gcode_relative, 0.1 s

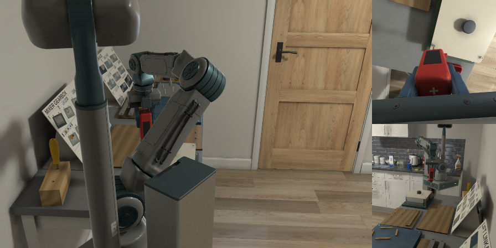R 310 -367 263, -1 0 -100, -58 -81 1, 42. Base. Camera -539 499 842, 55 -71 -44, -79 -61 1

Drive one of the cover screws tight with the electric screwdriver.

G91 G1 X0.0 Y0.0 Z0.0 A0.0 B0.0 C0.0 S32.0
